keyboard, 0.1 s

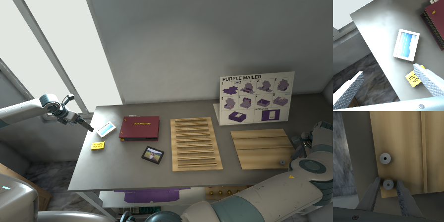R 598 883 417, 0 100 0, 24 0 97, 41. L -544 793 630, 9 97 23, 93 0 -38, 128. Base. Camera 907, -5 74 67, 100 6 0

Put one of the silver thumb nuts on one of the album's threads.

R> x40
